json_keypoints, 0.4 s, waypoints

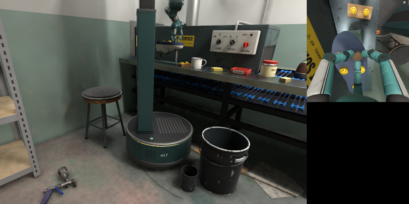R 163 339 883, -1 0 -100, -99 -12 1, 23, tips 0 -20 152, 17 10 152, -17 10 152. Base. Camera -197 -1219 910, 11 93 -35, 99 -11 3
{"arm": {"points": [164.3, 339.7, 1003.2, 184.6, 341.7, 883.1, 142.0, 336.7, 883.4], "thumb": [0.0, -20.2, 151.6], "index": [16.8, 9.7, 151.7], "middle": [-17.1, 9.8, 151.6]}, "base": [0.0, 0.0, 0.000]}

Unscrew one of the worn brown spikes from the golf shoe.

{"arm": {"points": [164.0, 339.2, 1003.1, 174.1, 356.3, 883.0, 152.6, 321.8, 883.2], "thumb": [0.0, -19.9, 151.4], "index": [16.7, 9.1, 151.7], "middle": [-17.0, 9.3, 151.4]}, "base": [0.3, 0.0, 0.000]}
